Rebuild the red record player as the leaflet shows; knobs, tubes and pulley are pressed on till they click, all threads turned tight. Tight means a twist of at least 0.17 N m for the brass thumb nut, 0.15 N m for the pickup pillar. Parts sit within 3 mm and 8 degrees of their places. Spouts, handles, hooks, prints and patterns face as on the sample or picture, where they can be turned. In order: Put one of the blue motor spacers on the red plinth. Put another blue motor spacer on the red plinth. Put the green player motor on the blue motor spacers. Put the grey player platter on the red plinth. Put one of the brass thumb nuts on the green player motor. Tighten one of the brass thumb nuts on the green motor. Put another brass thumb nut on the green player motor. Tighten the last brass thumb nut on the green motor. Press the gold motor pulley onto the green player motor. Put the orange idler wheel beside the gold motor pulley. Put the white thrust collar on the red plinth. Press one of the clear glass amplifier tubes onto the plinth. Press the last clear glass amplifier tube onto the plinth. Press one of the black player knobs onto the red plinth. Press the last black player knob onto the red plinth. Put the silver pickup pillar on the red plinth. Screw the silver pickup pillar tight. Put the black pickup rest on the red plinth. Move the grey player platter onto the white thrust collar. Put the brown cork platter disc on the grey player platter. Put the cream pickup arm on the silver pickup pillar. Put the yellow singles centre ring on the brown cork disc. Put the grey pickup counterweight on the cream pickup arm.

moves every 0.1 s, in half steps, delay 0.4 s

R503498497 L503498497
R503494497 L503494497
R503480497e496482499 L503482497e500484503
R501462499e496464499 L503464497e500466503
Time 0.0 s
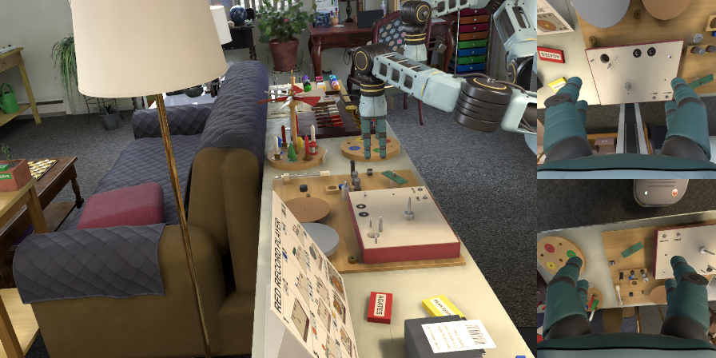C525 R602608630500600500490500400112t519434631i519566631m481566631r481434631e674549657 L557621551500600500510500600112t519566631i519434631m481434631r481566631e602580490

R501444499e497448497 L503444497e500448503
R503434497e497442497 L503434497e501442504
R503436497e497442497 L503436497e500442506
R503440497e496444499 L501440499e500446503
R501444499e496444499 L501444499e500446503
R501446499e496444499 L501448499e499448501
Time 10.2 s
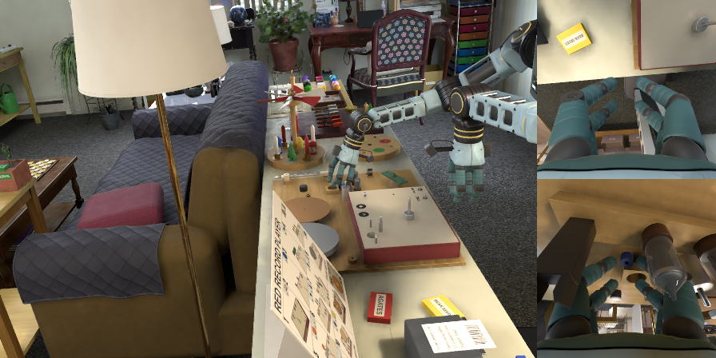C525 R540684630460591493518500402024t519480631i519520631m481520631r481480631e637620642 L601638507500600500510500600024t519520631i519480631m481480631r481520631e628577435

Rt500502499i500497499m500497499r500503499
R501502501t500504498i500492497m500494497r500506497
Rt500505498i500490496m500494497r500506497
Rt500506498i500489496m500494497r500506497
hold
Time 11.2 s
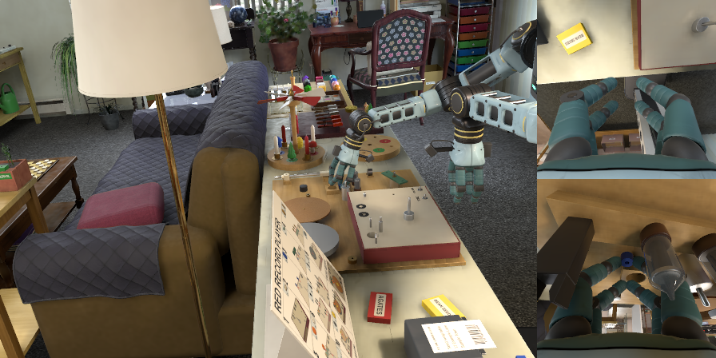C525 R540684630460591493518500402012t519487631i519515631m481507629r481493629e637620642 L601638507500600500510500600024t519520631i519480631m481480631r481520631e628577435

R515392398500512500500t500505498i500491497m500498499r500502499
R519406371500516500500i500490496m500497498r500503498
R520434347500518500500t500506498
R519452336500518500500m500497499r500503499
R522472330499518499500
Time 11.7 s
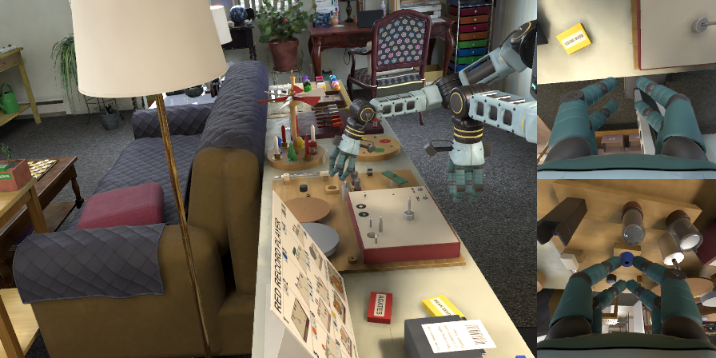C525 R540674626460591494516500401012t519487631i519515631m481507629r481493629e638618645 L601638507500600500510500600024t519520631i519480631m481480631r481520631e628577435

R523482328499518499500e454496415
R524492331499520499500t500505498i500492497m500498499r500502499e450482416
R522496338499518501500i500493498m500499500r500501500e452476409
R520500347499518501500i500492497m500498499r500502499e461480399
R520502355499516501500t500506498i500491497m500497499r500503499
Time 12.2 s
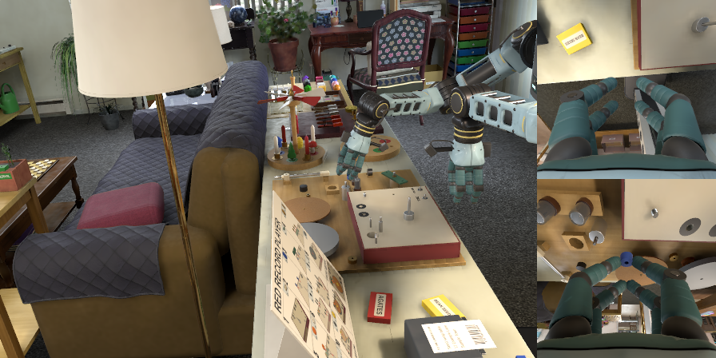C525 R544660593460591499502501400012t519486631i519514631m481507629r481493629e632619635 L601638507500600500510500600024t519520631i519480631m481480631r481520631e628577435

R521504365500516500500i500490496e475480393
R519506377500514500500e480472400
R516510399499512501500e486474414
R511514425499508501500e493476432
R509514456e496484458
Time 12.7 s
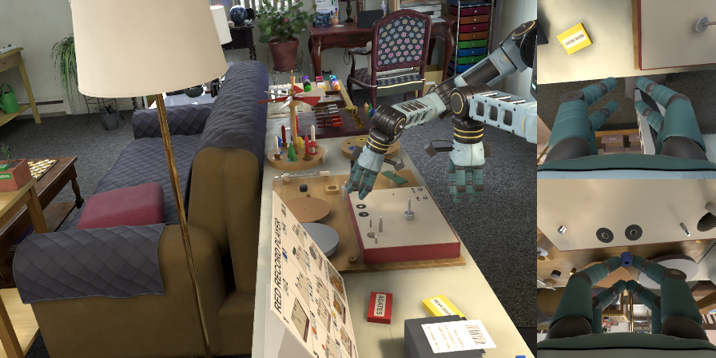C525 R548660561460591505489500401012t519487631i519514631m481507629r481493629e623616616 L601638507500600500510500600024t519520631i519480631m481480631r481520631e628577435

Re498492479
Rt500505498i500492497m500498499r500502499
Rt500504499i500494498m500501500r500499500
hold
hold
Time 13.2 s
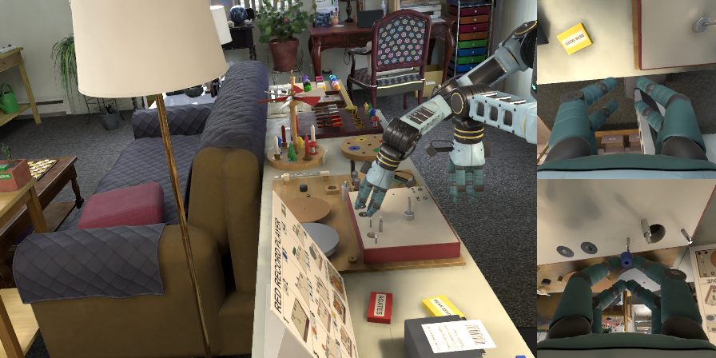C525 R550662544460591508482501402012t519486631i519514631m481507629r481493629e621611600 L601638507500600500510500600024t519520631i519480631m481480631r481520631e628577435

Rm500499500r500501500
hold
hold
hold
R503498503
hold
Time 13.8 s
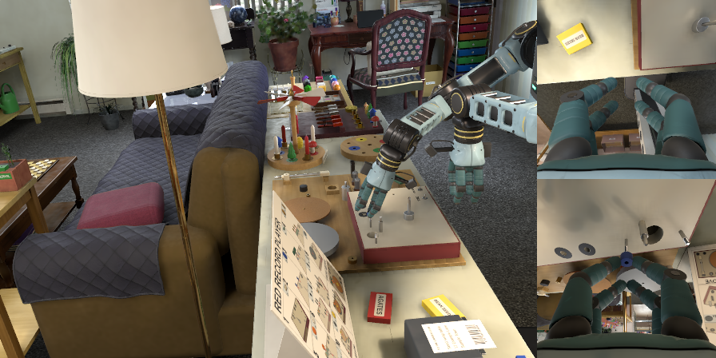C525 R550663543460591507483500402012t519486631i519514631m481508629r481492629e621611599 L601638507500600500510500600024t519520631i519480631m481480631r481520631e628577435

hold
R503500503
R503504503
R501508504
R501512504
R503512503
R503512503
R503512500
R501514501
R503514503
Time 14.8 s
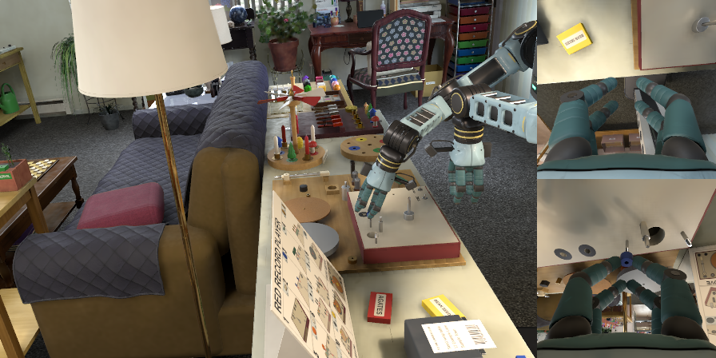C525 R550664544460591507483500402012t519486631i519514631m481507630r481493630e621612599 L601638507500600500510500600024t519520631i519480631m481480631r481520631e628577435

R503514503
R503514503
R503514503
R503514503
R503512503
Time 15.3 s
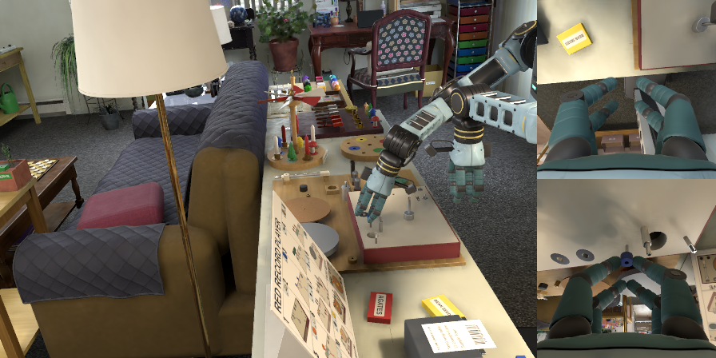C525 R550667544460591507483500402012t519486631i519515631m481507630r481493630e621612599 L601638507500600500510500600024t519520631i519480631m481480631r481520631e628577435

R503512503e499496496
R503512503e494492497
R501512501e494490497
R503510503
hold
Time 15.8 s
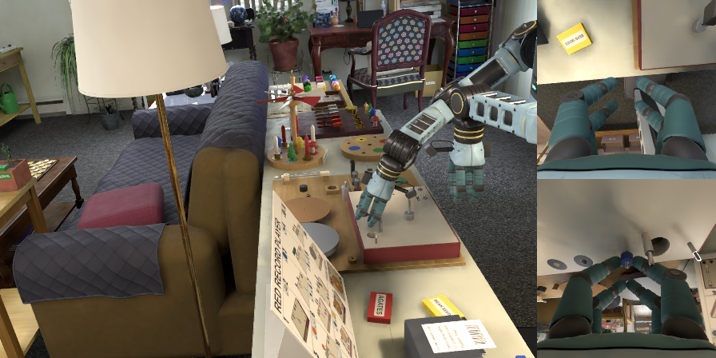C525 R550670544460591507483500402012t519486631i519515631m481507630r481493630e622613598 L601638507500600500510500600024t519520631i519480631m481480631r481520631e628577435

R501498501
R501498501
hold
hold
hold
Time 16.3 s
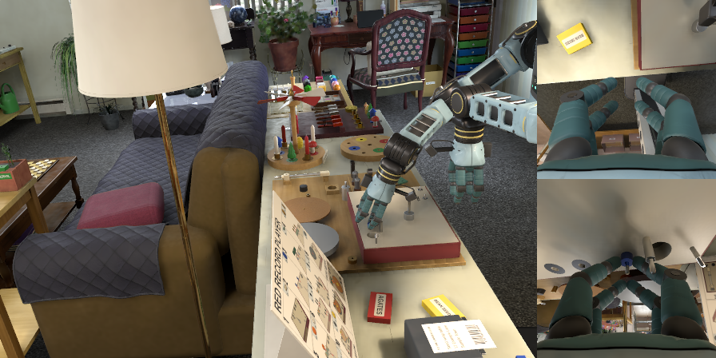C525 R550672544460591507483500402012t518486631i519515631m481507630r481493630e621612598 L601638507500600500510500600024t519520631i519480631m481480631r481520631e628577435

hold
R503498503i500494498 L504500501500486500500
R503496503t500502500i500498500 L507504501499470499500
Rt500499500i500501500m500501500r500499500 L511508500500444497500
R501492501t500497500i500503500m500503500r500497500 L513512498501422496500
R501472501t500495499i500504499m500505500r500495500 L514514497501406496500
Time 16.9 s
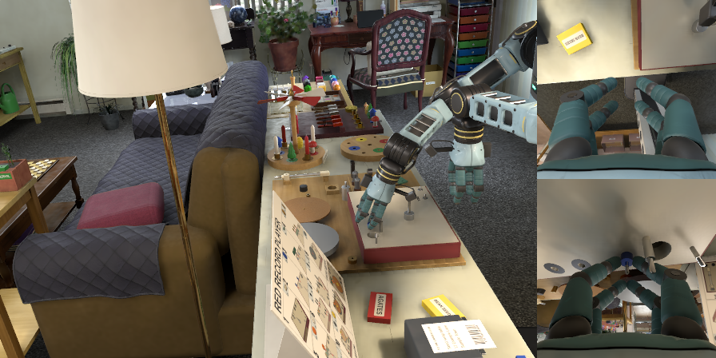C525 R550672544460591507483500402012t518486631i519515631m481507630r481493630e621612598 L601638507500600500510500600024t519520631i519480631m481480631r481520631e628577435

R504450507499500499500t500493500i500507500m500510501r500490501 L511514497503400494500
R518432531499494496500t500496500i500503500m500510501r500491501 L510514498503396494500
R534426563498486490500i500501500r500493501 L506514500503396494500
R550436604500476486500r500496501 L504514501503396494500e510502493
R563450630498470482500 L500514503504396496500e511498491
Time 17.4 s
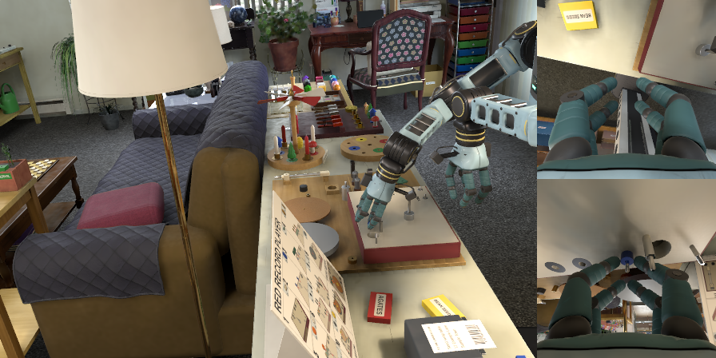C525 R550670544460591507483500402018t518484631i519518631m481510630r481490630e621612599 L603640506501600501471499596024t519520631i519480631m481480631r481520631e629579435

R572466647500466480500m500501500r500498500 L497514503504396499500
R578474653500464477500 L494514503504394499500
R577476654502464477500 L493514502504394499500
R577478654504464476500 L490514502506394500500
R577480654505464477500 L486516503506396500500
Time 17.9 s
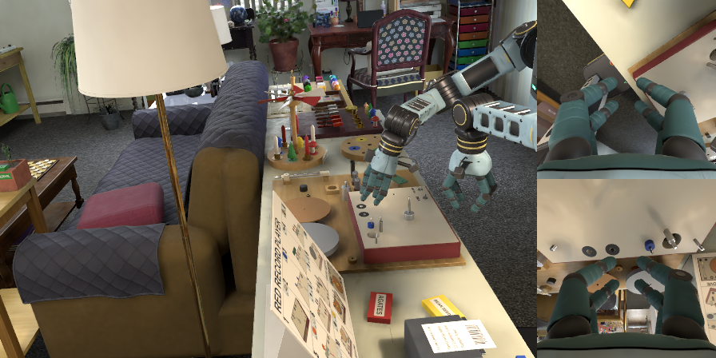C525 R557658556465594502493500400025t518480631i519521631m481519631r481481631e621612618 L604643506503600505415500552024t519520631i519480631m481480631r481520631e632580433

R579480654507464476500 L485516505506396503500
R579480654507464476500 L482516505506396503500
R578480653508464477500 L479514507504396504500
R575480650508464477500 L475514506504394504500e482508513
R572482641509466479500 L470514508503394506500e473508519
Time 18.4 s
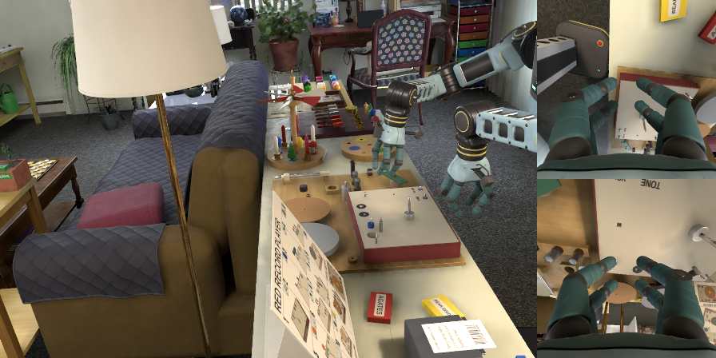C525 R572653587479598496518500402025t518480631i519521631m481520631r481480631e633610647 L601647506498599510402500481024t519520631i519480631m481480631r481520631e634581432

R562484618508472483500 L469514509503394506500e469506520
R546488588507480487500 L466516509503398506500
R529492553 L470512508503412506500
R515496525503494494500 L473510508503428506500
L477508506500440506500
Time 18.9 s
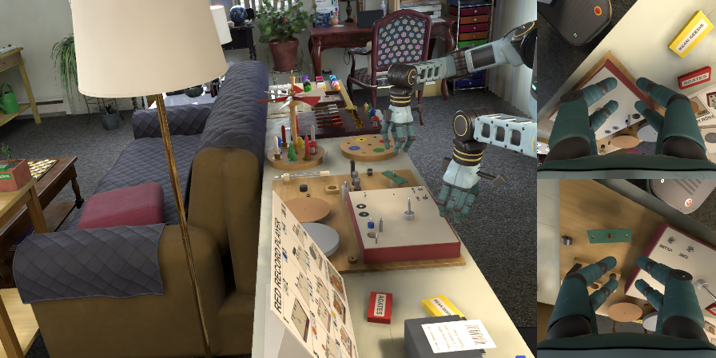C525 R587649617494600497542500409025t518480631i519521631m481520631r481480631e650601666 L596650507489599508440500420024t519520631i519480631m481480631r481520631e632583433

L480508509500448506500e486556523
R503500500500500500500 L480506509499454504500e508612524
L483506506500458503500e528652535
L483506500500458503500e539658546
R501498499 L484506496500460503500e541642556
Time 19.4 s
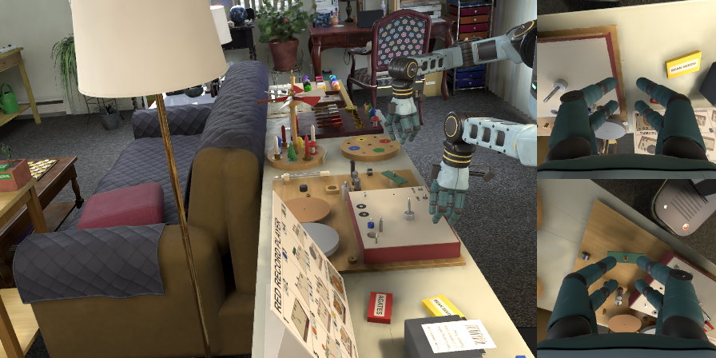C525 R593647629500600500550500413025t518480631i519521631m481520631r481480631e657596671 L590652509483599501492500400024t519520631i519480631m481480631r481520631e626585438

L486508497500460503500e538622564
L484508499499460501500e531606572
L484508502497460503500e528592577
L487504502497470503500e520564563
hold
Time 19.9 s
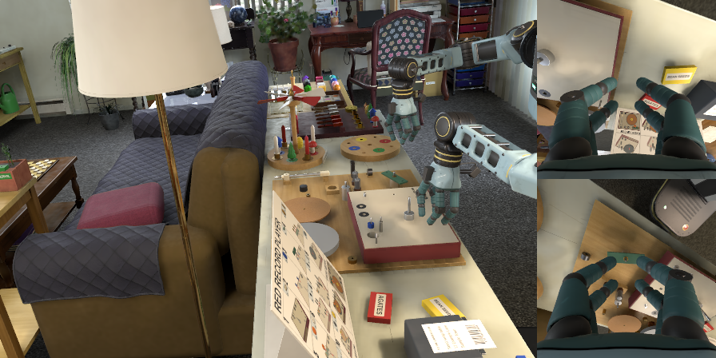C525 R593648629500600500550500413025t518480631i519521631m481520631r481480631e657596671 L585654511481598495526500403024t519520631i519480631m481480631r481520631e629610445

L500500500
hold
hold
L501500499500500500500
hold
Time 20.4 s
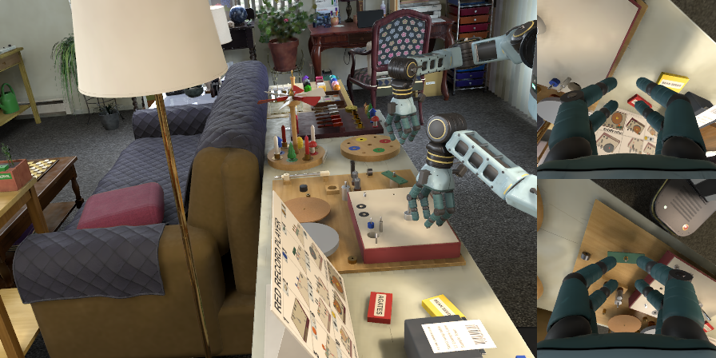C525 R593647629500600500550500413025t518480631i519521631m481520631r481480631e657596671 L582655511482598490548500412024t519520631i519480631m481480631r481520631e635627458

hold
hold
R501500496
hold
hold
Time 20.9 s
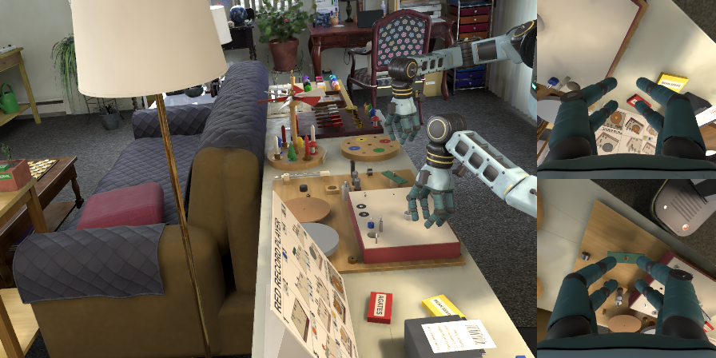C525 R593647629500600500550500413025t518480631i519521631m481520631r481480631e657596671 L582655511482598490549500413024t519520631i519480631m481480631r481520631e635627458

R501498499
hold
L503498500
B501499500
B507496502
B517491504
B529486506
B538481507
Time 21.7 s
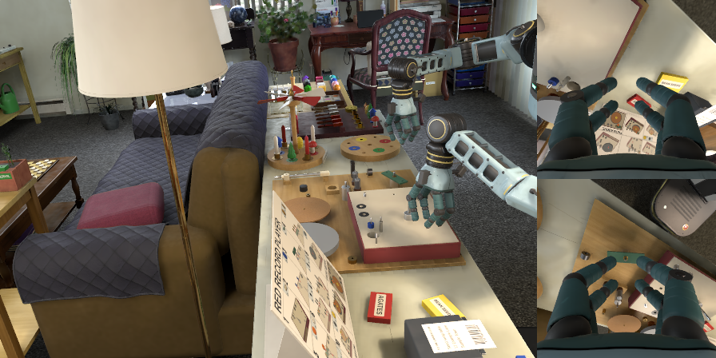C525 R593647628500600500550500413025t518480631i519521631m481520631r481480631e657596671 L582655511482598490549500413024t519520631i519480631m481480631r481520631e635627458

L493502504 B546477509
B552474511
B556472512
B557472512
B557472512
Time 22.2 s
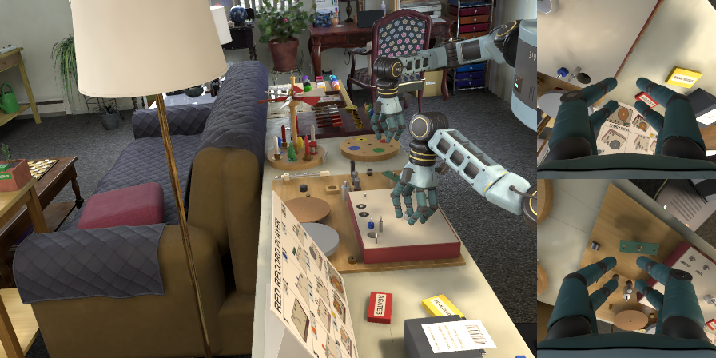C525 R583647633500600500551500414025t518480631i519521631m481520631r481480631e645596676 L574655515482598490550500413024t519520631i519480631m481480631r481520631e626627464

R504498499 B555473512
B551475511
B544478509
B536482507
B526486506
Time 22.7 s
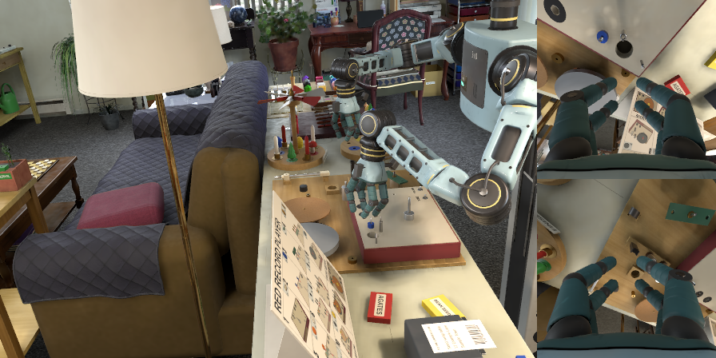C525 R552648645500600500555500416025t518480631i519521631m481520631r481480631e613596691 L548655527483598489554500416024t519520631i519480631m481480631r481520631e603627478

B516492504
hold
hold
hold
hold
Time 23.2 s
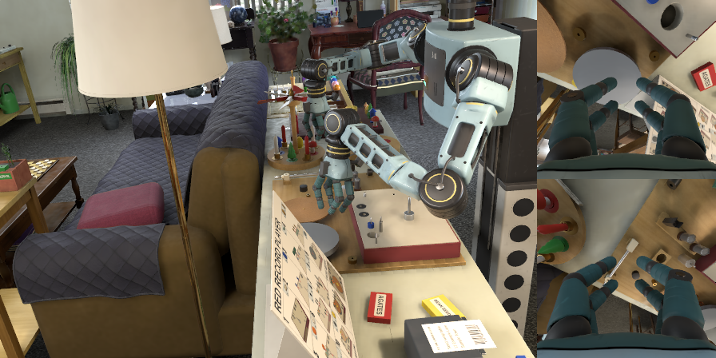C525 R527648654501600500557499418025t518480631i519521631m481520631r481480631e589596701 L527655536483598488556499417024t519520631i519480631m481480631r481520631e585627487

hold
hold
hold
hold
L482504502
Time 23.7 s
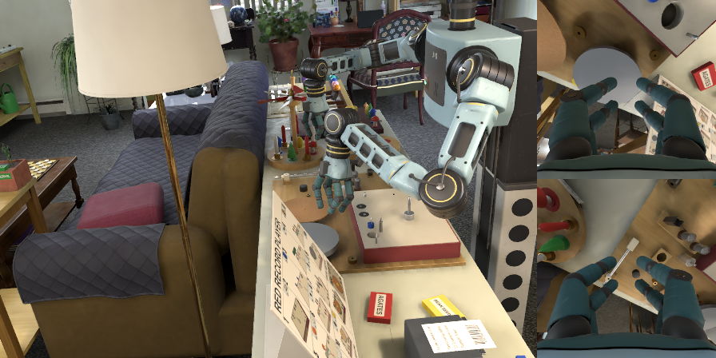C525 R527647653500600500557500418025t518480631i519521631m481520631r481480631e587596701 L527655535483598488556500417024t519520631i519480631m481480631r481520631e584627488

L453514502
L411526500
L380536492
L362544473
L358548452
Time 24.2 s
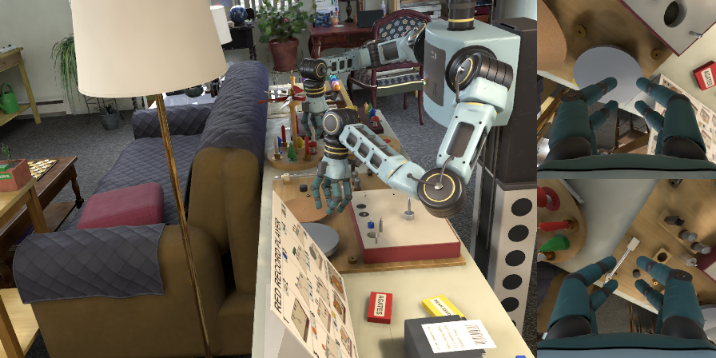C525 R527647653500600500557500418025t518480631i519521631m481520631r481480631e587596701 L526655535483598488557500417024t519520631i519480631m481480631r481520631e583627488

L367548428
L381544410501500504500
L409536413
L439526428
L467514454499500504500
